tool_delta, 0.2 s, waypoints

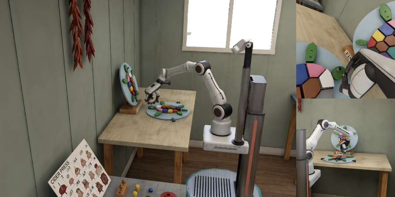R 39 986 2508, 0 100 0, -92 0 -40, 2, tips 25 49 155, 26 81 156, 9 64 89, -14 60 80, -31 60 72. Base. Camera 1032, 0 35 94, 100 -1 0

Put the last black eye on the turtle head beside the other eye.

R502505505499501498498t500504499i501497498m500499500r500500500l501500500 B500500500
